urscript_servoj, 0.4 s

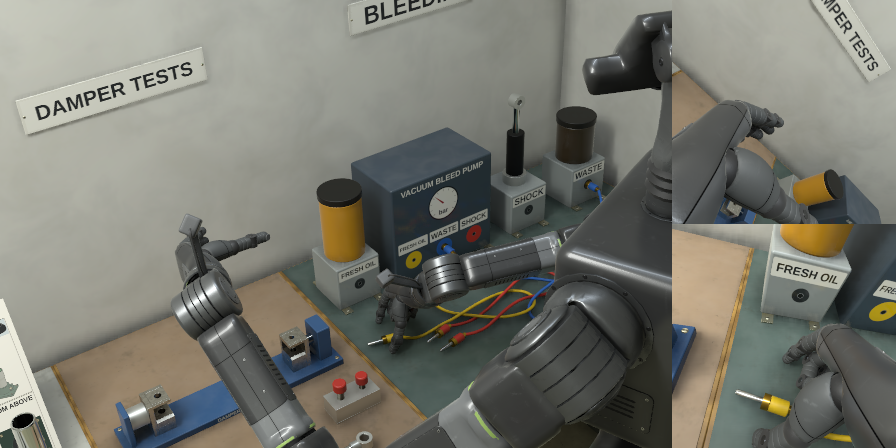R joints 34 29 -59 86 5 -65 103, 531 -156 15, 22 29 -93, 78 -62 -1, 55, tips 16 -3 123, 16 90 127, 6 44 74, -10 40 66, -22 39 60. L joints 38 25 -9 94 68 -61 65, 586 143 388, 14 -98 -17, -96 -18 21, 96, tips 15 12 123, 21 -106 124, 4 -106 125, -13 -107 122, -28 -104 102. Torso joints 396. Base. Camera -273 889 1124, 55 -63 -54, -79 -61 -8
servoj([0.5863, 0.5040, -1.0300, 1.5072, 0.0792, -1.1361, 1.7996]) # right
rq_move(110) # right
set_thumb([0.016, -0.003, 0.123]) # right
set_index([0.016, 0.090, 0.127]) # right
set_middle([0.006, 0.044, 0.074]) # right
set_ring([-0.010, 0.040, 0.066]) # right
set_little([-0.022, 0.039, 0.060]) # right
servoj([0.6699, 0.4343, -0.1541, 1.6469, 1.1817, -1.0641, 1.1421]) # left
rq_move(0) # left
set_thumb([0.015, 0.012, 0.123]) # left
set_index([0.021, -0.106, 0.124]) # left
set_middle([0.004, -0.106, 0.125]) # left
set_ring([-0.013, -0.107, 0.122]) # left
set_little([-0.028, -0.104, 0.102]) # left
set_torso([0.396])
set_base([0.000, 0.000, 0.0000])

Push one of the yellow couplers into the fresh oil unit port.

servoj([0.5909, 0.5069, -1.0245, 1.4975, 0.1161, -1.1333, 1.7798]) # right
rq_move(102) # right
set_thumb([0.015, 0.000, 0.124]) # right
set_index([0.015, 0.101, 0.124]) # right
set_middle([0.006, 0.043, 0.075]) # right
set_little([-0.021, 0.039, 0.060]) # right
servoj([0.6714, 0.4340, -0.1548, 1.6459, 1.1811, -1.0645, 1.1426]) # left
set_base([0.000, 0.000, -0.0001])
